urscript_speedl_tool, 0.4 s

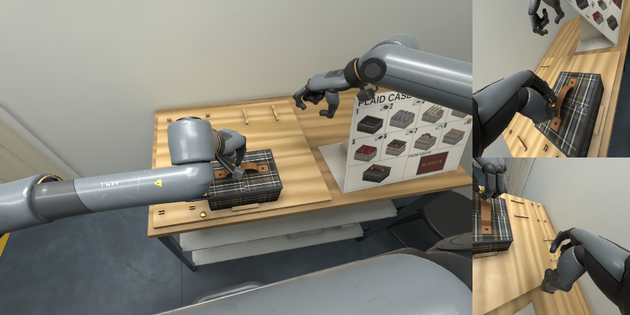R 214 439 466, 0 100 0, -80 0 60, 21, tips 17 20 108, 26 72 109, 6 44 74, -13 40 66. L -9 483 318, 1 100 -1, -48 0 -88, 11, tips 17 -35 123, 25 -62 124, 6 -62 124, -13 -42 58. Base. Head -13 55. Camera 651, 0 82 57, 100 0 0

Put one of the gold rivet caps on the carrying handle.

speedl(in_tool([0.000, 0.000, 0.000, 0.00, 0.00, 0.00]), a=5) # right
rq_move(198) # right
set_thumb([0.000, 0.000, 0.000]) # right
set_index([0.000, 0.000, 0.000]) # right
set_middle([0.000, 0.000, 0.000]) # right
set_ring([0.000, 0.000, 0.000]) # right
speedl(in_tool([0.122, -0.109, 0.011, 0.01, -0.01, -0.68]), a=5) # left
rq_move(255) # left
set_thumb([0.000, 0.000, 0.000]) # left
set_index([0.000, 0.000, 0.000]) # left
set_middle([0.000, 0.000, 0.000]) # left
set_ring([0.000, 0.000, 0.000]) # left
set_base([0.000, 0.000, 0.000])
set_head([0.00, 0.00])
